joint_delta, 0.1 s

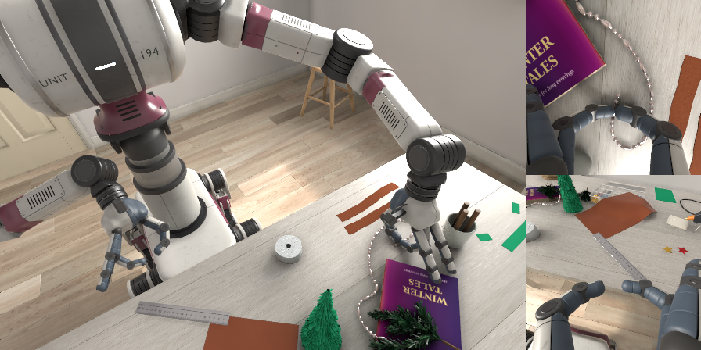R joints 13 37 106 141 -35 84 -33, 363 -86 820, 81 14 -57, 26 -96 13, 22, tips 0 -20 129, 23 101 131, 0 19 131, -23 101 131. L joints 61 54 113 70 -98 -69 11, 593 415 753, 9 -18 -98, -100 0 -9, 0, tips 0 11 130, 23 -102 129, 0 -6 131, -23 -103 129. Torso joints 201. Camera 790 14 1351, -67 29 -69, 49 87 -11

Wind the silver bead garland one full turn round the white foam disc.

R500500500500501500500499t500500500i500502497m500501500r500502497 L501500500500500500500500t500497499i500499500m500504499r500500500
